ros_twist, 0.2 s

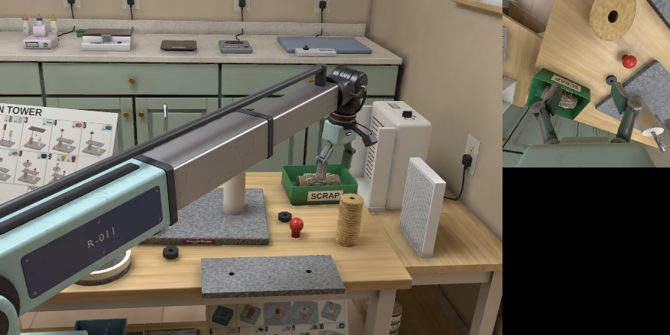R 756 -625 871, 8 4 -100, -58 81 -1, 82. Base. Camera -460 -279 1405, 91 -10 -39, -10 -99 3

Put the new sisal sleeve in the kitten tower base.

twist: {linear: {x: -0.225, y: -0.042, z: 0.023}, angular: {x: 0.25, y: -0.67, z: -1.40}}
gripper: {position: 0.082}
cmd_vel: {linear: {x: 0.000, y: 0.000}, angular: {z: 0.00}}
